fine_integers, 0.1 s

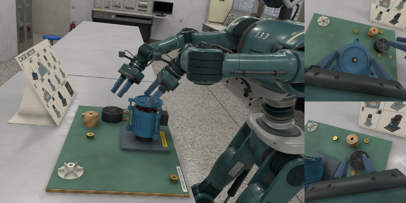R 553 -203 135, 54 32 -78, 52 -85 1, 42. L 445 -24 183, 58 -3 -81, -6 -100 0, 103. Base. Camera 571 962 540, -13 -93 -35, -99 10 11
55344,-20266,13481,-27101,-7645,-9522,4176,44512,-2378,18303,29734,-891,9617,10332,0,0,0

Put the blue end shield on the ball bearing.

55334,-20268,13491,-27101,-7646,-9525,4176,44497,-2376,18047,29730,-895,9631,8996,-2,9,0
